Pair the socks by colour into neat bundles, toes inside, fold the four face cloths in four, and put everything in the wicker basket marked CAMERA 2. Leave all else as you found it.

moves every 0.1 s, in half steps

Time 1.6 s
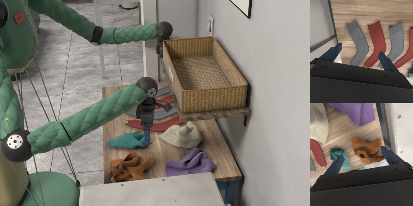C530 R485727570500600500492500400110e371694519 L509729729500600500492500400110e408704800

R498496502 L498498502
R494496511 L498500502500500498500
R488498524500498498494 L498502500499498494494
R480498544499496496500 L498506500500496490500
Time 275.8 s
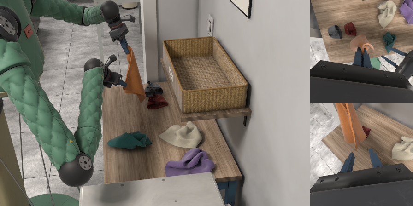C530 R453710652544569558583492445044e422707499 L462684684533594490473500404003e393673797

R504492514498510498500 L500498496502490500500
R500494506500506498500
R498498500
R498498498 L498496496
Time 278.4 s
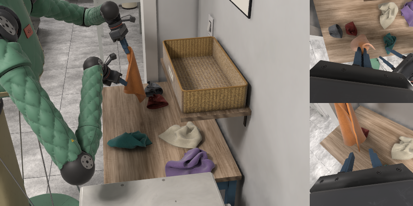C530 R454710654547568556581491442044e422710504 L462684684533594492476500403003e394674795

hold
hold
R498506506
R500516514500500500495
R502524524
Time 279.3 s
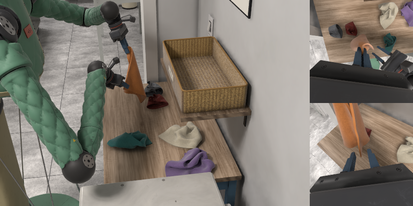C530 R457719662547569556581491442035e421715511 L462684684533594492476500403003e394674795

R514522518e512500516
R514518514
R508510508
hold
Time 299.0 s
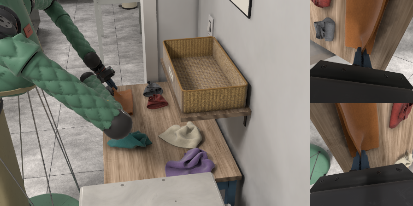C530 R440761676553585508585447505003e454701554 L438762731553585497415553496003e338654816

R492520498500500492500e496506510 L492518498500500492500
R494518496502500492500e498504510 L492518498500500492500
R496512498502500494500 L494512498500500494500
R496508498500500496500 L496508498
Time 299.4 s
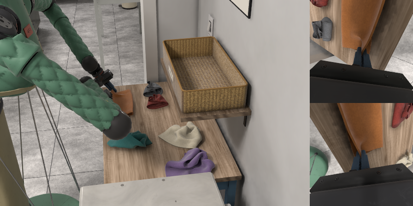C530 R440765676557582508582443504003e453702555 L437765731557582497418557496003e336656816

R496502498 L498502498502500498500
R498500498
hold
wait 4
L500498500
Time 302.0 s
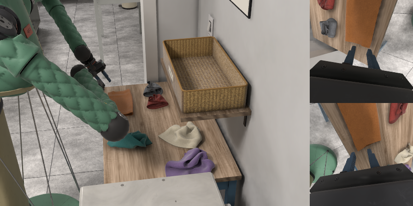C530 R429751675548587506587452495035e450706556 L427750732552585494415552495034e334638820

R504484498506520522500 L504478514490500512500
R506486498508520522500 L506480516492502512500
R506488498508520522503 L508482520492502512503
R508488496506520522500 L508482520492502512500
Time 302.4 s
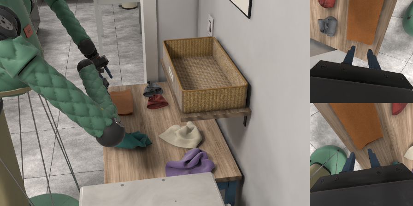C530 R431748675534594504592467480038e446710552 L428747736545589488411544492037e334630822

R508488498506520522500 L508482522492500512500
R510492498506520522500e486510492 L508486522492500512500
R510492498508520522504 L508486522492502512500
R510494498508518522500 L506486522492502514500
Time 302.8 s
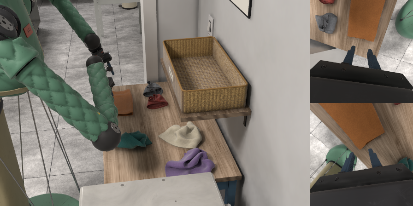C530 R433747675518598505592485464042e442712550 L430744741536592482407535490037e334624822

R510496496506518520500 L506486518492502512503
R510496496506522518500 L506486516494500512500
R510496498504524516500 L504488516494500512500
R510496498502526510500 L502488514496500510500
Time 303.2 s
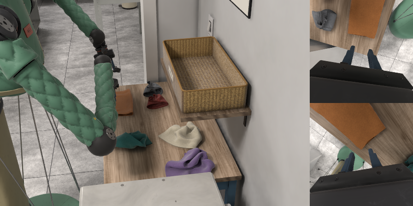C530 R436746675505600507587499450042e437716548 L432742745528593477404526489040e334621822

R510498498500528504500 L502486512496500508500
R512498498500530502500 L502486512498500508500
R514498498498530502500 L504486512498502508500
R514498498498530502500 L504488512498500506500
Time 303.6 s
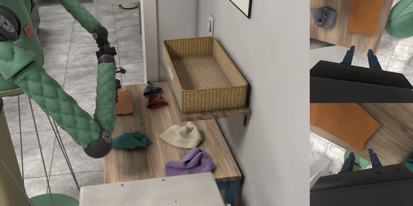C530 R439746675503600505574501433042e433719549 L433739748522594475403520489040e334619822

R514498498498530502500 L502488512498500506500
R516498498498530502500 L502488512498500508500
R516500498498530500500 L502488510498500508500
R518500498500530500500 L502488508498500508500
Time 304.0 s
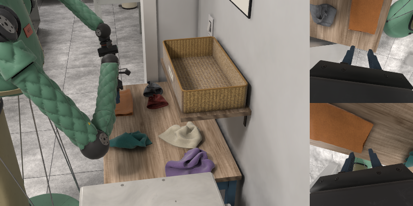C530 R442747675503600503557501418042e430722551 L434737751517595473402514489040e334618823

R518498498500530502500e494506514 L502488508498500508500
R518500496498530502500e512494512 L502490508498500508500
R518500498498530502500e524484508 L502490510498500508500
R520502498498530502500e518488510 L502490510498502508500
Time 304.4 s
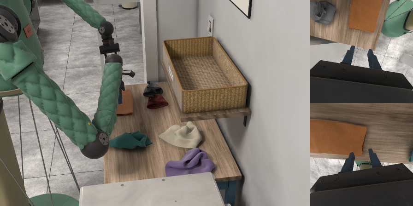C530 R446747675502600502537501407042e431722552 L435736753511595472401508488040e334618823

R522502498498530502500e518488508 L502490508498500506500
R520502498500530502500e522486506 L502492508498500506500
R520502498500528502500e514490508 L500492508498500508500
R516502498498524502500e502500512 L500494506498500506500
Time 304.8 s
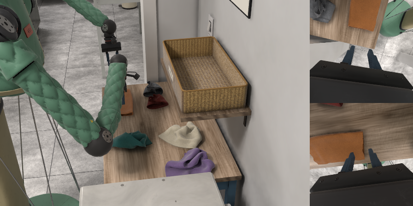C530 R451748675500600501516500401042e434720552 L435735756506595470401502489040e335619823

R512502498498518500500 L500494504498500504500
hold
R500498498500502500500
hold
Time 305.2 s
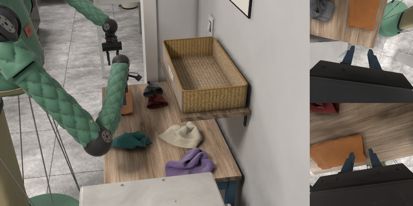C530 R453749675500600499508499400042e433720553 L436734756504595469401500489040e335619823

hold
R492510500504500500500
R486524500510500500500
R480538500514500500500
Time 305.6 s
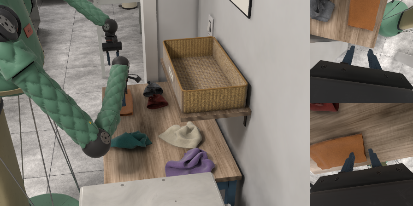C530 R452752675500600503508503400042e431722552 L436734756504595469401500489040e335619823

R478544500516500500500
R482544500516500500500
R488540500516500502500
R494532500
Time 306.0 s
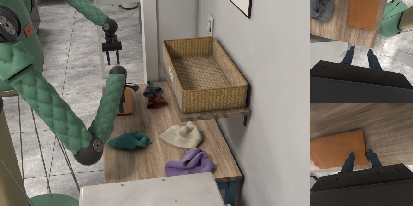C530 R448761676499599514508514401042e423726546 L436734756504595469401500489040e335619822

R498526498
R498522498
R498520498
R498512498
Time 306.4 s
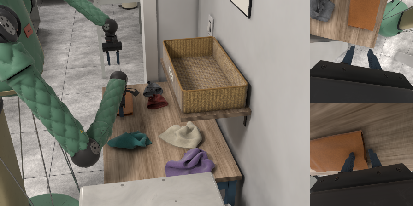C530 R448767676498599515508515401042e421727545 L436734756504595469401500489040e335620823

R498504498
hold
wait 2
R498500500500500500492
R498502502502500500500
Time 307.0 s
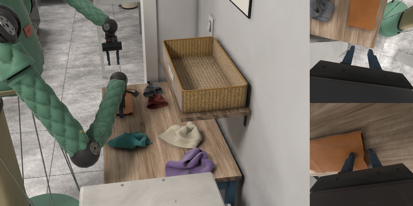C530 R448768676499599515508515401043e421727545 L436734756504595469401500489040e335620823

R498500506506500500486
R498502508510500500500e500500500
R498500506512500500492
R498500506512500500500
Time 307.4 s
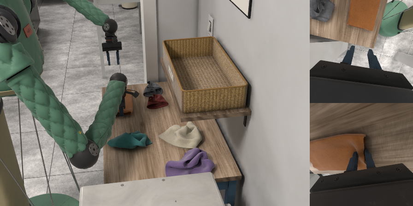C530 R448768677498598522508522403022e420727544 L436734756504595469401500489040e335620822

R498500506514500500494
R500502508514500502500
R498502506512502502494
R498504506508502500500
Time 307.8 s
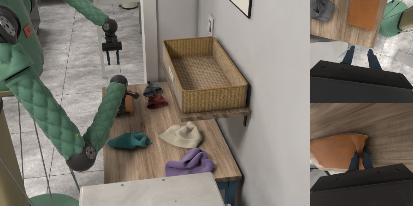C530 R448768679498595530507530405014e417728541 L436734756504595469401500489040e335620823

R498504504504500500500
R498504504502500500493
hold
hold
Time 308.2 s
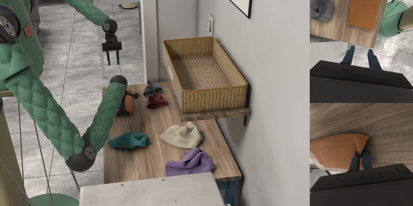C530 R448768679498595530507530405011e417729541 L436734756504595469401500489040e335620822

L498496498
R498504500500500500494
hold
R498502500500500500500
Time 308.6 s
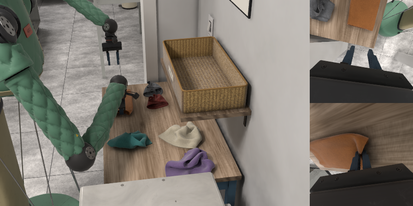C530 R448768680498595531507531405008e417729541 L436734756504595469401500489040e335620823

hold
R498502498
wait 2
R498494498498498500500 L498496502
R498484500 L496496506
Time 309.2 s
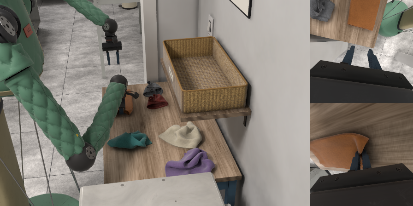C530 R448767680498595530508530405008e417729541 L436734757504595469401500489040e335619823

R496472502496498500500 L494496512
R496464504494498500500 L492494516
R496458508492498500500 L492492518
R496460512492498498500 L492492518
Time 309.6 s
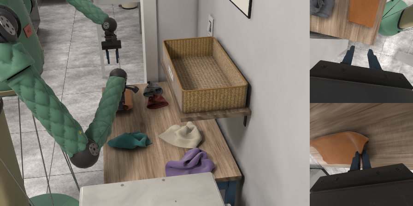C530 R447760682497596526509526404008e420727545 L434733761504595469401500489040e334616823

R496462516490498498500 L492492520
R496464518488498500500 L490492520
R496464524488498500500 L488492522
R496468526488498498500 L488490524
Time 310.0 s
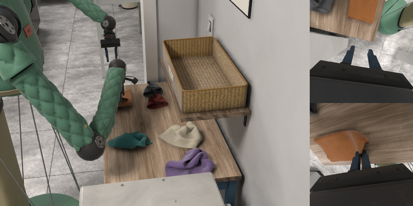C530 R447753686498598518511518402008e426726553 L433732766504595469401500489040e332611823

R494472528486500498500e532484560 L490490524
R496474528486500498500 L490490524
R496476530486500498500 L488490526
R494478532486500498500 L486490530
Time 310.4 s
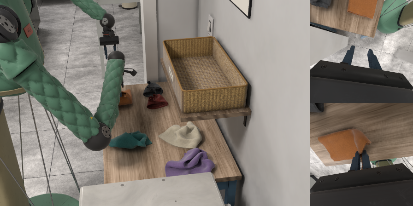C530 R446748693499600508511508401008e431723565 L431731772504595469401500489040e331606822

R492478534486500498500 L486490532
R492482536486500498500e538470568 L488488532
R494486536484500498500e554454564 L490488530
R496490536484500498500e558444564 L490490530
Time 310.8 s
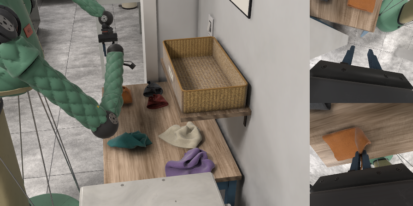C530 R445745701501600497511497401007e438717577 L428729779504595469401500489040e329600822

R494494536486500500500e550446564 L490492528498500500500
R494498534486500500500e546446564 L490492526494500500500
R494504534486500498500e542446566 L490492526492500500500
R494506534486500498500e536446570 L490492526490500498500
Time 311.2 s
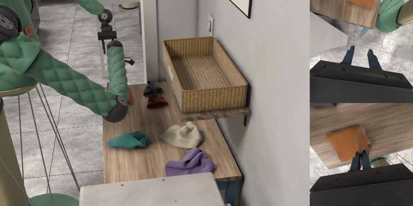C530 R444746709502599486511486402007e448706589 L427729785504593464401500489040e328597821

R494510534486500498500e528448570 L492494522490500498500
R494514534486500500500e524448570 L494494522492500498500
R496514526488500500500e516458560 L494494516494500500500
R496508516492500500500e508470546 L494494512496500500500
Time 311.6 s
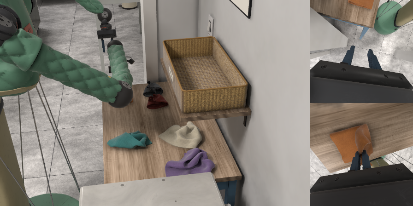C530 R443750716502597477511477403007e453696601 L426728790505591459401500489040e327595821

R496502506496500500500e502484530
R498498500
R498498498
hold
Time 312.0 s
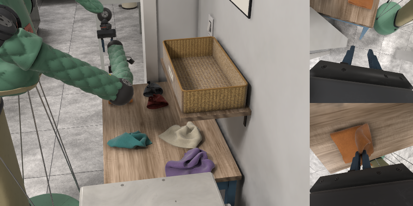C530 R443750717502597476511476404007e454694603 L425728790505591458401500489040e327594821

hold
L498498500498500500500
hold
R498498500
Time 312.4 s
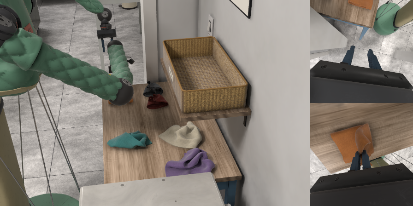C530 R443750717502597476511476404007e454694604 L425728791505590457401500489040e327595821

hold
R498496498
hold
hold
R498500504498500498500e502488522
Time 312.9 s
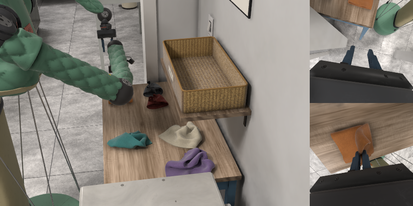C530 R443750717502597476511476404007e454694604 L425728791505590458401500489040e327595821

R496502510e506476532
R496504518496500500500e508468544
R498508520494500500500e500474550
R496510522492500500500
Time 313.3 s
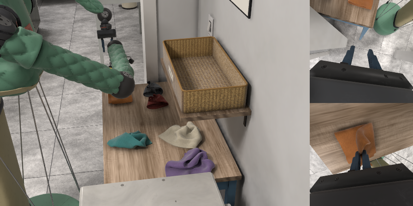C530 R443752721503596472511472405007e456689610 L425728791505590458401500489040e327595821

R496512518492500498500
R496514516494500498500 L498496496
R496516514496500500500
R496518512496500500500
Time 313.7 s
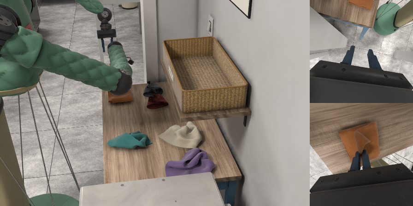C530 R443756725503595468510468406007e453689616 L425728790505590458401500489040e327595821

R496522510494500498500
R498524504
R498522500496500500500
R498518496
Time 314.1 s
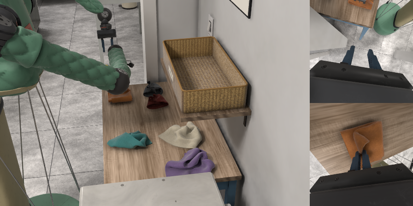C530 R442762726503593465510465407007e450690620 L425728790505590458401500489040e327595821

R498512496
R500506496
hold
hold
hold
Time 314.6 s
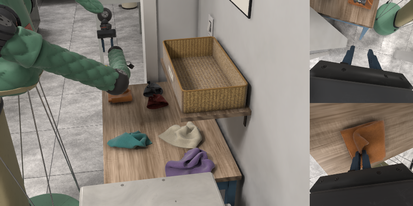C530 R442763726503594465510465407007e449691620 L425728790505590458401500489040e327595821

R498496500504500500507
R498496502508500500500
R498496504510500500506
R496494508514500500500
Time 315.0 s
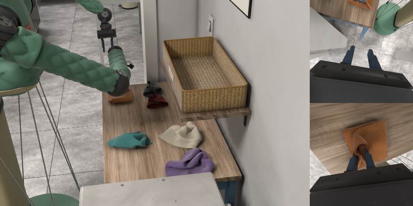C530 R442763727503595470510470405021e450691618 L426728790505590458401500489040e327595821

R496494510516500502500
R496496514516500502500e500500498
R494498518518500502500
R494496522518500502500
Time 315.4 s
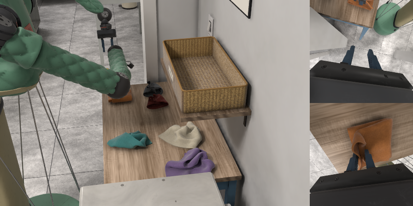C530 R442763731502598482511482402021e450692615 L425728790505590458401500489040e327595821

R494498524518500502503
R494494526518500502500
R494494526518500500500
R494494528518500500500
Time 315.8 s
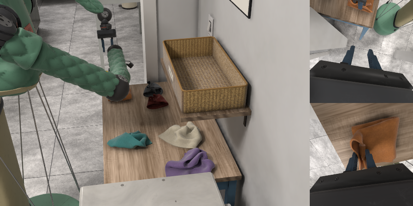C530 R441762737501600495511495401024e449695614 L425728790505590458401500489040e327595821

R494494526516500502500
R496488516512500502500
R498478504510500500505
R502460494e512486498
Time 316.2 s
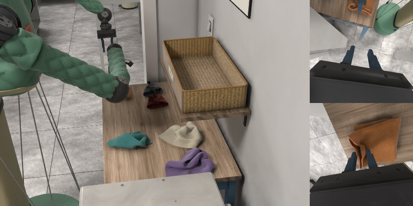C530 R440759740500600503511503401029e449696612 L425728790505590457401500489040e327595821

R504448486502500500504e518478500
R506446480
R508452474498500500504
R512456466496500500500
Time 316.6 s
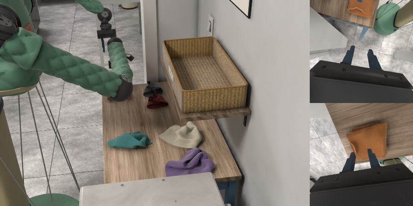C530 R442749736500600503511503401037e454692608 L425728790505590458401500489040e327595821

R514460458496500500505
R518462448
R520466442496500500500
R518472446e520486470
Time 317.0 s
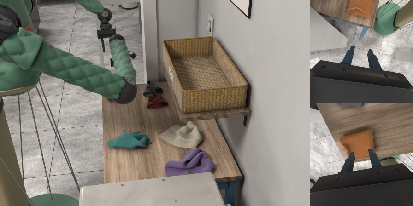C530 R446742725500600501511501401042e458690600 L425728790505590458401500489040e327595821

R512482458
R506490478
R500494492500500500503
hold
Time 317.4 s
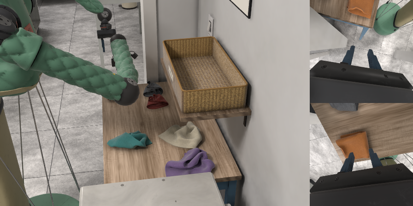C530 R448740721500600500511500401045e461689595 L425728790505590458401500489040e327595821

hold
hold
hold
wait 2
R500496498
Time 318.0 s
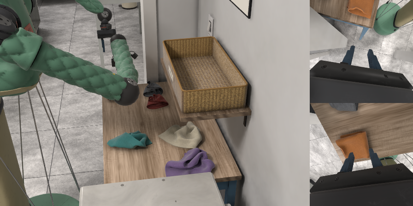C530 R448740721500600500511500401045e461689595 L426728790505590458401500489040e327595821

hold
hold
R498498496
hold
R498496494500498500500 L498496496
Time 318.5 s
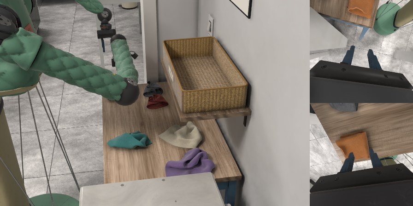C530 R448740721500600500511500401045e461689594 L425728790505590458401500489040e327595821

R500492482500494498500 L500496486502500500500
R502486464500492496500 L502496474504500500500
R504480440502486496500 L504496458504500500500
R506476424502480494500e524482438 L506496446506500500500
